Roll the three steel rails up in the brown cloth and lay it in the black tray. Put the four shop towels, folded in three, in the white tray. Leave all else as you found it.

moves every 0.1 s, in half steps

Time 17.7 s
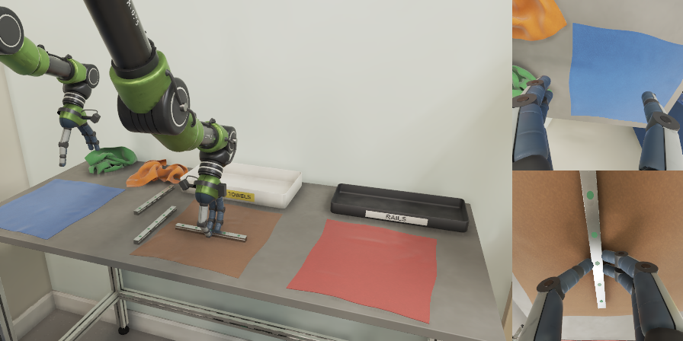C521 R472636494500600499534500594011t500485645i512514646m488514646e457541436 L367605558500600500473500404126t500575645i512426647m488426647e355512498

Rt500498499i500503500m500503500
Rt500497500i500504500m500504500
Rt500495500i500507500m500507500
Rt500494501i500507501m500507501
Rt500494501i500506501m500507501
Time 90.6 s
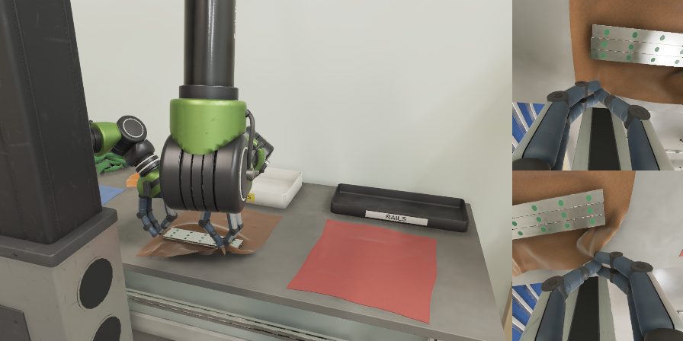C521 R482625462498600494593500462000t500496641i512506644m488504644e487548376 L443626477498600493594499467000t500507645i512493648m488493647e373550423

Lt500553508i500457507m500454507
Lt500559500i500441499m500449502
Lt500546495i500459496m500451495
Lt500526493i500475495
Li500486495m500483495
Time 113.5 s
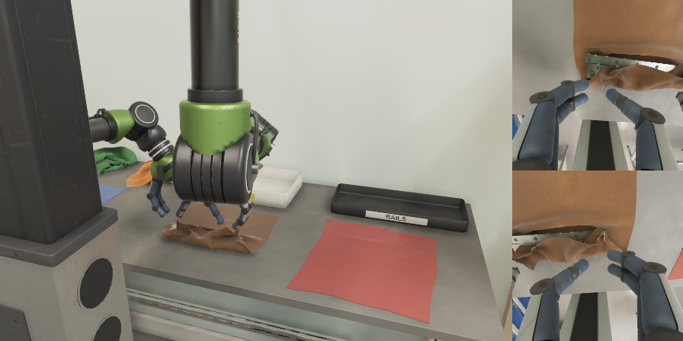C521 R485621477500600500594500467025t500479645i512522646m488521646e488551386 L449620488500600500594500467024t500521645i512479646m488479646e378551428

R478514448t500503499i500498500m500498500 L488516448
R482518456t500498501i500500501m500500501 L490518459
R489520470 L494522474
R494524484 L496526485
R498528492 L499530494
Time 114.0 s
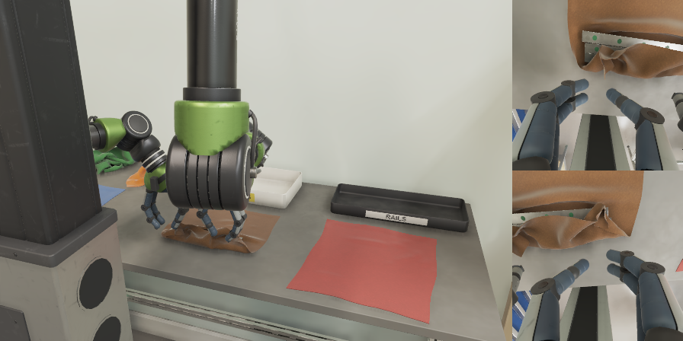C521 R482624469500600501594500467025t500479645i512521647m488521647e488550380 L447624481500600501594500467025t500521646i512479647m488479647e374550424

R499532494 L499534497
R499534497 L501534498
R499532497 L499532497
R498522499 L499524497
hold
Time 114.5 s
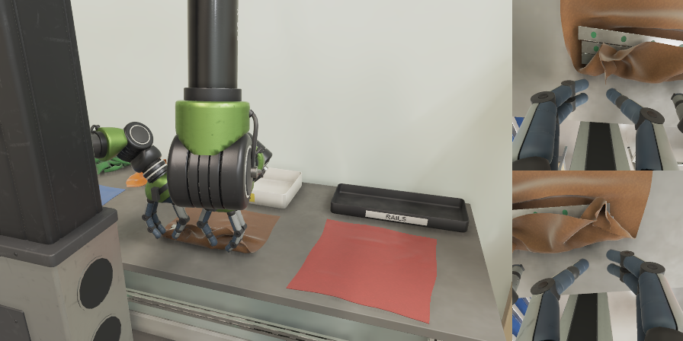C521 R482630469500600500594500467025t500478646i512521647m488521647e488550381 L447630481500600501594500467025t500521646i512479647m488479647e374551425

hold
R500502500
hold
hold
hold
R501500503 L499498504
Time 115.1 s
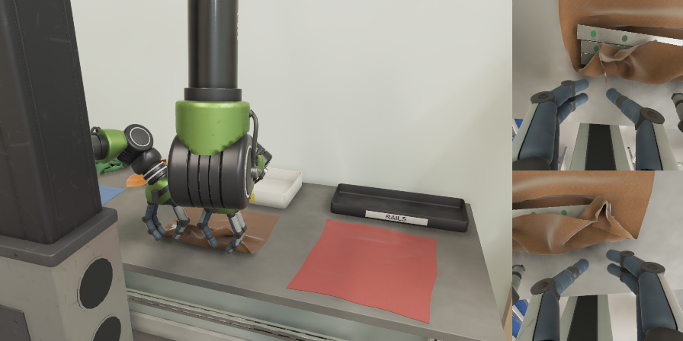C521 R482631469500600500594500467025t500478646i512521647m488521647e488550381 L447631480500600501594500467025t500521646i512479647m488479647e374551425

R503500507 L502500508
R503500509 L504500512
R504500512 L503500514
R505500513 L503500514
R505500513 L503500514
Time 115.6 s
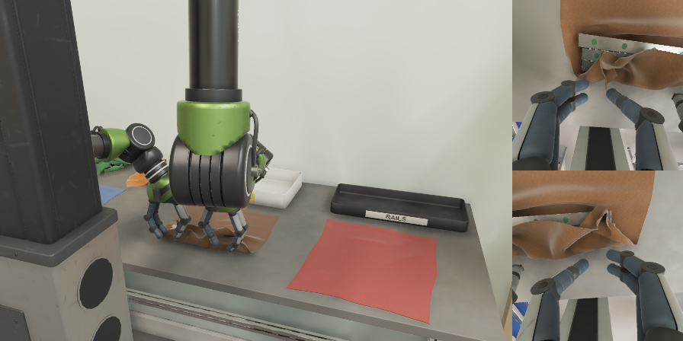C521 R482631471500600500594500467025t500478646i512521647m488521647e488550383 L448631483500600501594500467025t500521646i512479647m488479647e376551426

R506500512 L504500515
R506500512 L504500515
R506500512 L503500514
R506500512 L503500514
R506500512 L501500516
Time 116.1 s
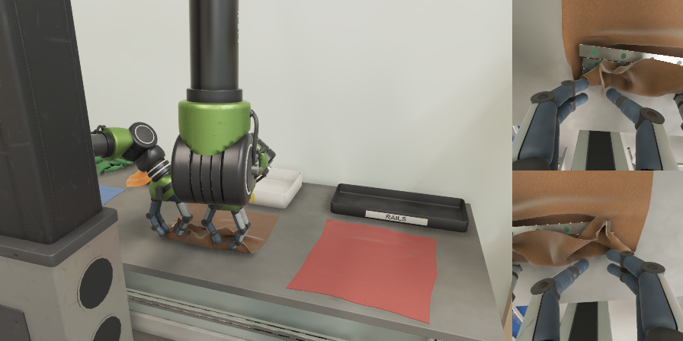C521 R484631473500600500594500467025t500478646i512521647m488521647e488551386 L448631486500600500594500467025t500521646i512479647m488479647e378551428

R508500513 L501500516
R508500513 L501500516
R508500513 L503500514
R508500513 L503500514
R509500511 L501500516
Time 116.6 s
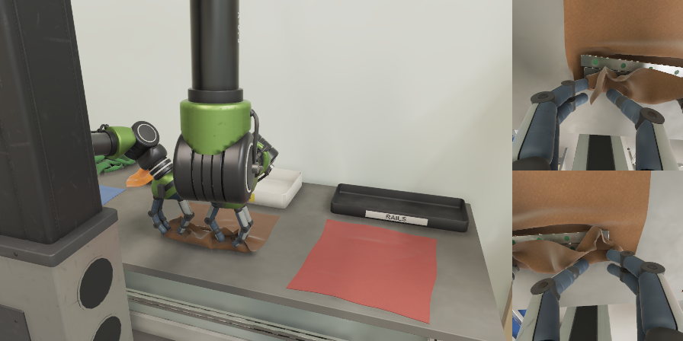C521 R485631476500600500594500467025t500478646i512521647m488521647e488551388 L449631489500600500594500467025t500521646i512479647m488479647e380552430

R509500511 L501500516
R509500511 L500500514
R509500511 L498500513
R509500511 L498500513
R509500508 L497498515
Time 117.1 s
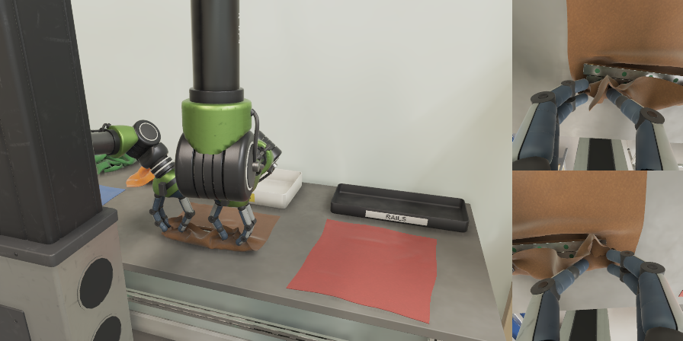C521 R487632479500600500594500467025t500478646i512521647m488521647e488552391 L449632492500600500594500467025t500521646i512479647m488479647e381552432

R510500507 L497498515
R511500508 L495498514
R511498508 L495500514
R511498508 L494500513
R511498508 L494500513
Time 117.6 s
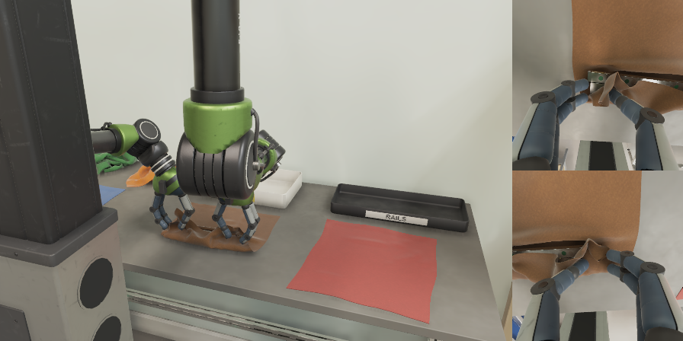C521 R490632481500600500594500467025t500478646i512521647m488521647e489552393 L448632495500600500594500467025t500521646i512479647m488479647e383552433

R513500506 L494500513
R513500506 L493498514
R513500506 L493498514
R513500506 L491498513
R513498506 L492500511
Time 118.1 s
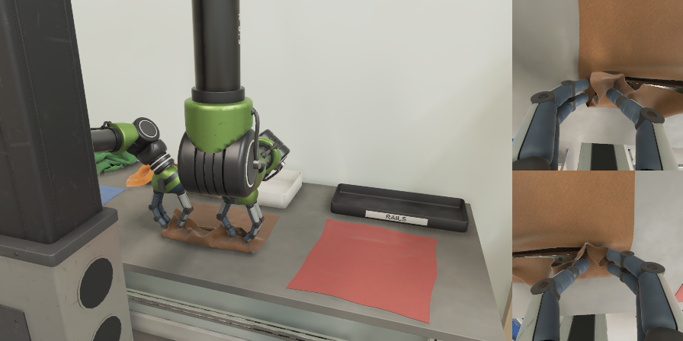C521 R492632482500600500594500467025t500478646i512521647m488521647e489552395 L447632498500600500594500467025t500521646i512479647m488479647e384552435

R511498508 L494500513
R511498508 L494500513
R511500508 L494498515
R513500506 L493500514
R513500506 L495500514
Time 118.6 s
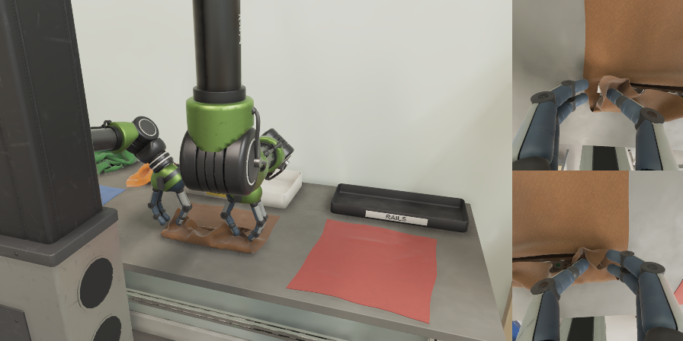C521 R495632484500600500594500467025t500478646i512521647m488521647e489552398 L446632501500600501594500467025t500521646i512479647m488479647e385552436

R511498508 L494500513
R511498508 L495498514
R511498508 L495498514
R511500508 L495498514
R511500508 L495500514
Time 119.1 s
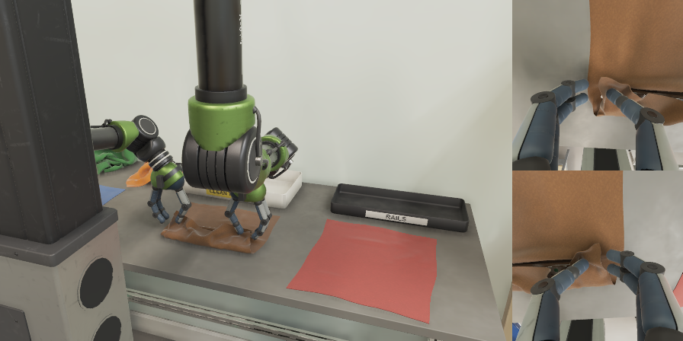C521 R497632486500600500594500467025t500478646i512521647m488521647e490552400 L445632504500600500594500467025t500521646i512479647m488479647e386552438

R511500508 L495500514
R511500508 L495500514
R511498508 L495500514
R511498508 L495498514
R511498508 L495498514
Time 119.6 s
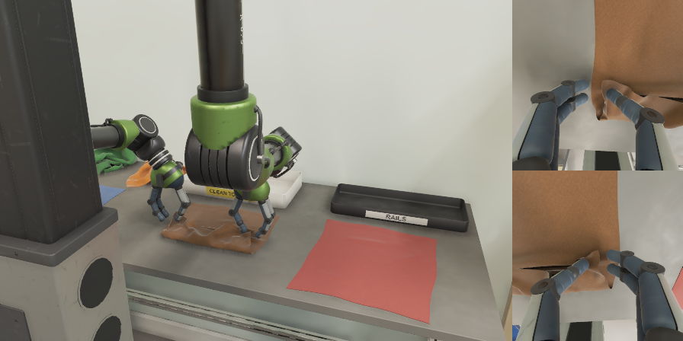C521 R499632488500600500594500467025t500478646i512521647m488521647e491552402 L444632507500600500594500467025t500521646i512479647m488479647e387552440

R510500507 L496498512
R508500506 L498500510
L498500506
hold
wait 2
R503490507t500499500i500501500m500501500 L501490506500498500500t500502500i500499500m500499500
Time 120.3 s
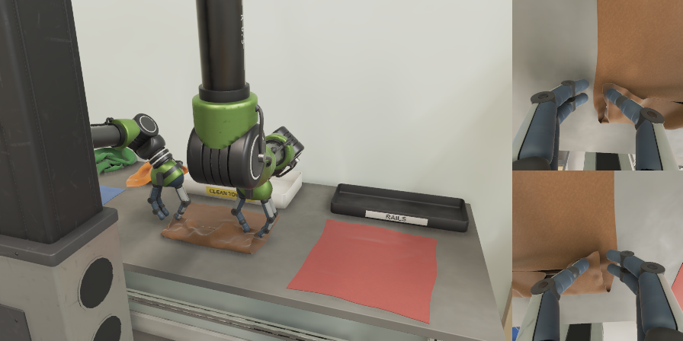C521 R501632489500600500594500467025t500478646i512521647m488521647e491552404 L444632509500600501594500467025t500521646i512479647m488479647e388552441

R504482515t500497500i500503500m500503500 L504482515t500503500i500497500m500497500
R507476525500498500500 L507476525500496500500t500503500
R508474530t500496500i500503500m500503500 L510474531500494500500t500503500i500497500m500497500
R511476537i500503500m500502500 L514476536t500503500i500498500m500497500
R511480540500498500500t500497500m500503500 L516480540499494502500t500503500i500498500
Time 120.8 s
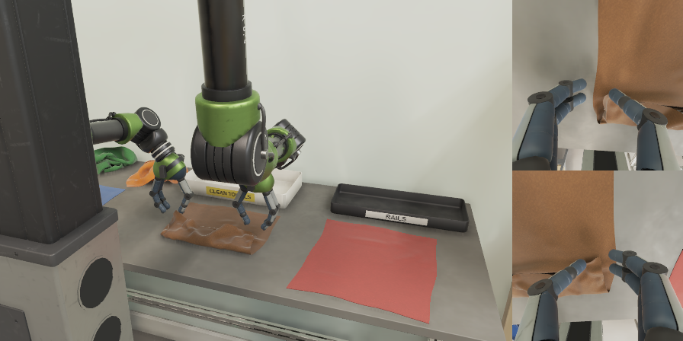C521 R502628493500600500595500468033t500474646i512525647m488524647e492552408 L445628513500600500595500469033t500526646i512475647m488475647e389552444

R512486545m500502500 L519488543
R513492548500498500500t500498500i500502500m500502500 L521494546t500502500i500498500m500498500
R514498554t500499500 L525498549t500501500
R513500558t500499500i500502500m500502500 L528500551t500501500i500498500
R511502558t500499500m500501500 L532502552501500498500
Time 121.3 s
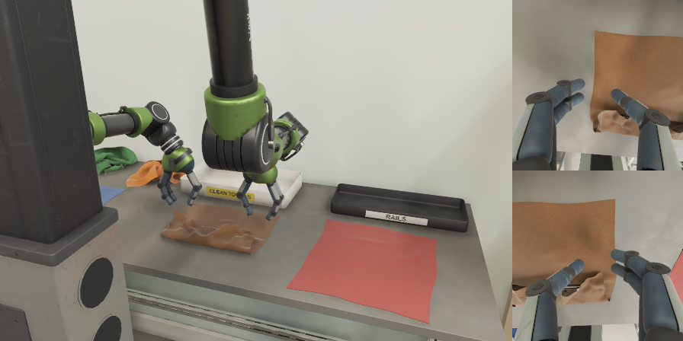C521 R505627503500600500595500469038t500472646i512527647m488527647e496551417 L450627523499600500596501471038t500528646i512473647m488473647e394551453

R511504558m500501500 L535504551t500501500i500498500m500499500
R509506557t500499500i500501500m500501500 L536506550t500501500
R509508557t500499500 L536506547t500502500m500498500
R508508555t500499500m500501500 L534508543t500501500
R509508547 L530508538
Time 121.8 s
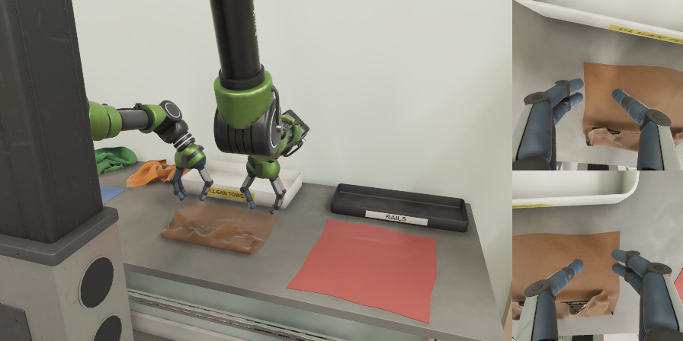C521 R507629515500600500595500469041t500470646i512528647m488528647e499548430 L456628532500600500596500471042t500530646i512471647m488471647e400547464

R504506532 L522506525
hold
R499500504
hold
hold
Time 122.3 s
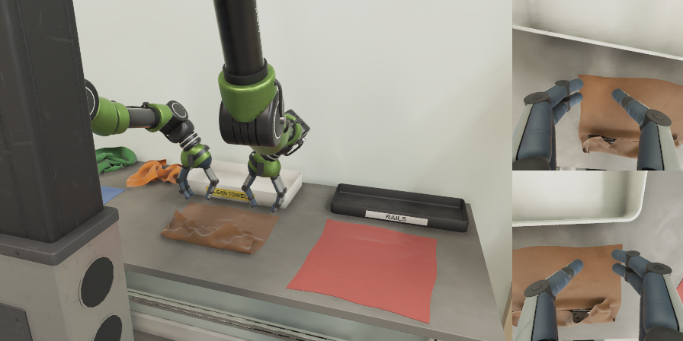C521 R507629519500600500595500469041t500470646i512528647m488529647e500546434 L459629536500600500596500471042t500530646i512471647m488471647e403545469

L498500499
hold
hold
R501504498 L498504499
R501508496 L499508497m500501500
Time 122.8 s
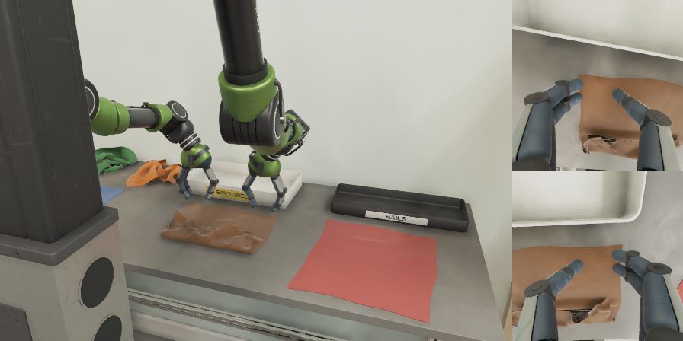C521 R507630519500600500595500469041t500470646i512528647m488529647e500546435 L459630536500600500596500471042t500530646i512471647m488471647e403545469

R502514494 L499514497
R503518492 L499516497t500499500
R505520493 L499518497
R505520493 L499520497
R503518492 L501518498
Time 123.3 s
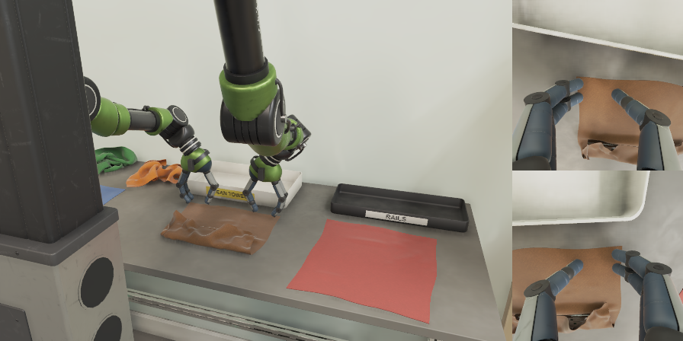C521 R508633518500600500595500469041t500470646i512528647m488529647e501546435 L459633536500600500596500471041t500529646i512471647m488472647e404545470

R502516494 L501516498
hold
hold
hold
R499500497
hold
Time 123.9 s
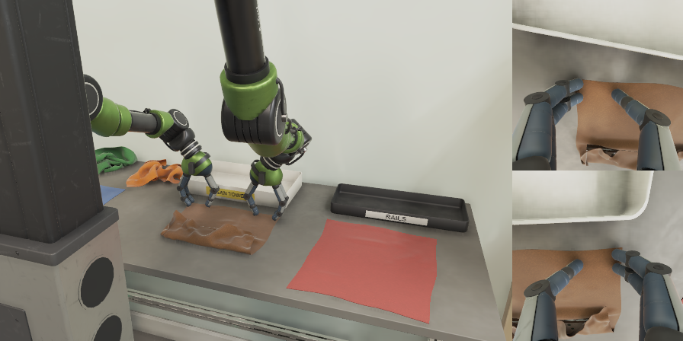C521 R509635518500600500595500469041t500470646i512528647m488529647e501545436 L460635536500600500596500471041t500529646i512471647m488472647e404544471

hold
L498500499
R499502497m500499500 L498502499
R499504497 L498504499
R499506497 L499506497i500501500
R499508497t500501500 Lm500500499
L499506497i500500499
R499506497498500499500
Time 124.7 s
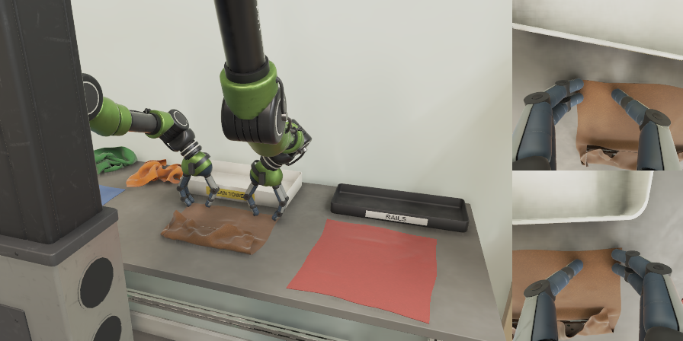C521 R509636518500600500595500469041t500470646i512528647m488528646e501545436 L460636536500600500596500471040t500529646i512472647m488472646e405544472

hold
hold
R497504498t500508498i500494499m500495499 Lt500493498i500505499m500505499
Rt500516495i500488497m500488497 L499504497t500485496i500511498m500511498
R496504499t500525490i500480494m500480494 L502504497t500475491i500519495m500518495
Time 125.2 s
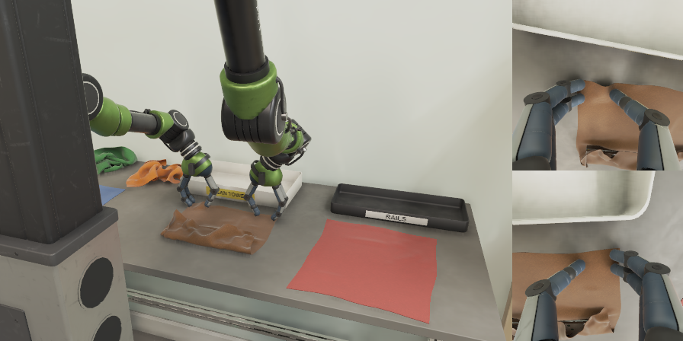C521 R509636518500600500595500469029t500477644i512523645m488523645e501545437 L460636536500600500596500471030t500523644i512476645m488476645e405544472

R496504499t500527488i500478493m500478493 L502504497t500473488i500522493m500521493
R493502500t500491505i500506503m500506503 L505502496t500483492i500516495m500516495
Rt500483509i500511505m500512505 Lt500494499i500507499m500508499
R494502498 L503500495t500502503i500501501m500501501
R494508498t500493503i500507503m500507503 L502504497t500510506i500494503m500494503
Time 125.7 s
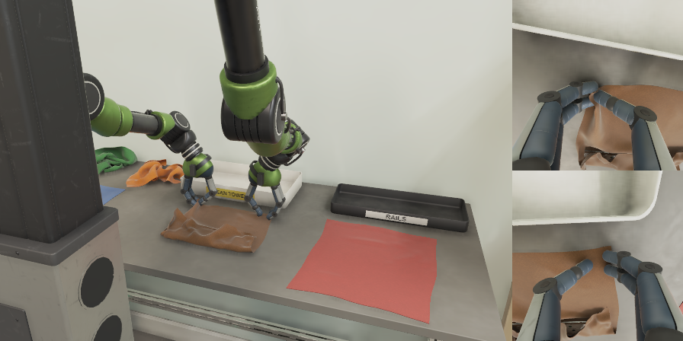C521 R508636518501600500595499469015t500484643i512516645m488517645e501545437 L460637535500600500596500471000t500503638i512492642m488491642e405544472

R494508498t500493503i500506503m500505503 L504508498t500517507i500489504m500490504
R494508498t500496502i500503502m500502502 L504510498t500514506i500490504m500490504
R494508498t500502500i500499500m500499500 L504510498t500510504i500490504m500491504
R493508500t500509497i500493498m500493498 L502510497i500493503
R493506500t500515493i500488496m500488496 L501510496t500497499i500502500m500502500
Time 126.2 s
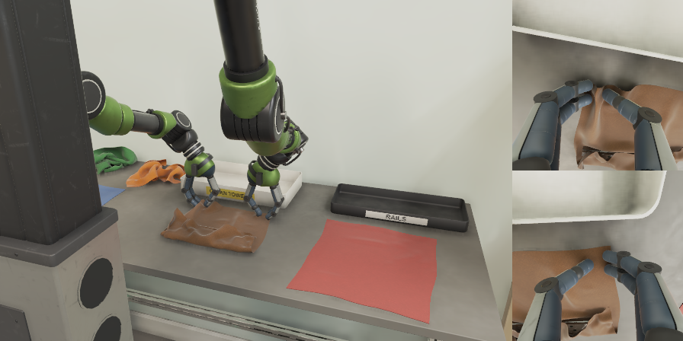C521 R507636518501600500595499469010t500487643i512514645m488515645e501545437 L462636535500600500596500471014t500515644i512484645m488485645e406543473

R493506500t500518491i500486495m500486495 L501508496t500487495i500510497m500510497
Rt500515493i500487496m500487496 L502506494t500478489i500518493m500518493
R496502499t500508497i500492498m500492498 Lt500479489i500518493m500518493
R494502498t500507498 L503500495t500484492i500514495m500514495
R492504497 L503502495t500485492
